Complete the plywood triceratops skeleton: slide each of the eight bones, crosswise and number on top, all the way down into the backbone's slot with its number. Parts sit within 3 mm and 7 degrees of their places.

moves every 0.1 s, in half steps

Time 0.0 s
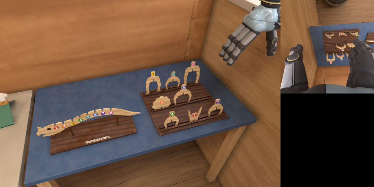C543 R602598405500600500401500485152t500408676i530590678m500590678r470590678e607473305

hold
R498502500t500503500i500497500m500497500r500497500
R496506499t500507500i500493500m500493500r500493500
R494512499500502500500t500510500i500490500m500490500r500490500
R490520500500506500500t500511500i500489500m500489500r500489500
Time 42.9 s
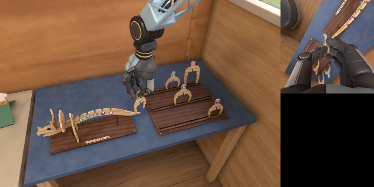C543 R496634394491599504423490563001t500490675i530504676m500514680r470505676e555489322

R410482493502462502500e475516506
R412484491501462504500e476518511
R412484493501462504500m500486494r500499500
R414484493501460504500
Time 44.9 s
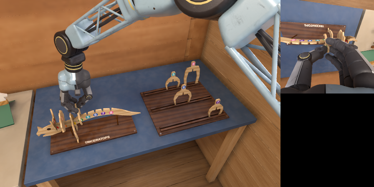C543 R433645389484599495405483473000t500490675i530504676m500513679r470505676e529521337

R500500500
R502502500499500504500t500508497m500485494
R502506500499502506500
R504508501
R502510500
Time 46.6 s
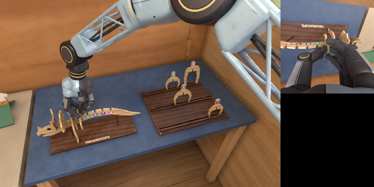C543 R433653389481598494405481474001t500489676i530504676m500513679r470505676e529525339

hold
hold
hold
R502502500t500507497m500486494
Rt500503499m500494498
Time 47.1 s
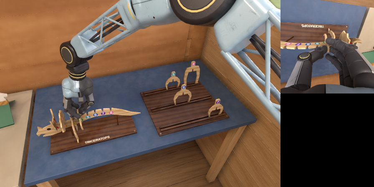C543 R433653389481598494405481474001t500489676i530504676m500513679r470505676e529525339

R502502500t500499500m500501500
R500500500i500501500r500501500
R500498500t500499500
R500494500t500499500i500502500m500500499r500502500
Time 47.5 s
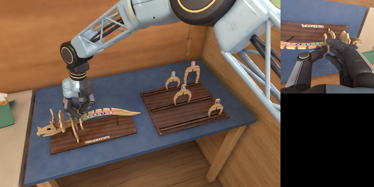C543 R433654389481598494405481474004t500488676i530504676m500515680r470505676e529525339

R500480500t500498500i500503500m500501500r500503500
R502466500t500494500i500508501m500505500r500507501
R509458505500502500500t500490500i500512502m500507499r500512502
R522460515500508500500t500488500i500515502m500508499r500515502
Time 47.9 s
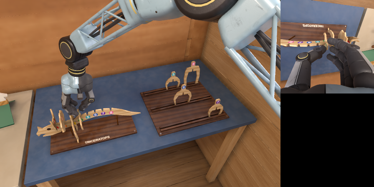C543 R434649389481598495405481474009t500485676i530509676m500518680r470509676e531522338

R550474534498520498500i500512501
R573488551499528496500
R590500562497534495500i500504500m500501499r500503500
R593504567496536497500
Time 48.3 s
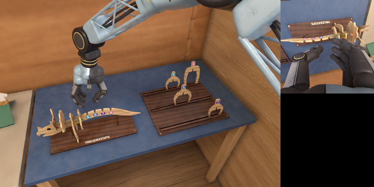C543 R447645399483598497402482492026t500475676i530522678m500524679r470522678e537518339

R593504567498536498500r500501500
R593506567499536496500
R593506567499536496500
R593506567497538495500
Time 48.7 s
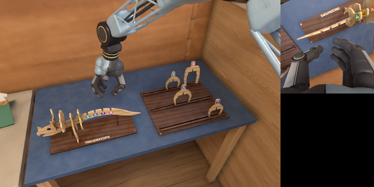C543 R466646412484599500403484518026t500474676i530523678m500524678r470523678e545516342

R593504567497538495500
R591504566499536496500
R593506567499536494500
R593506565499536496500
